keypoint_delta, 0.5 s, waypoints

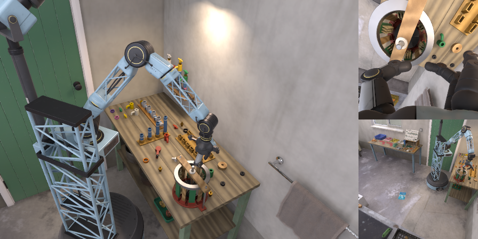R 183 1043 1024, 3 100 5, 57 -5 82, 29, tips 0 -27 156, 30 113 166, 0 25 158, -30 112 167. Base. Camera 1291, 3 59 80, 100 -5 0

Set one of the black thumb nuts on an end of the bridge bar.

R639618551484500498517501494t500495502i500512491m500505502r500513490 B500500500
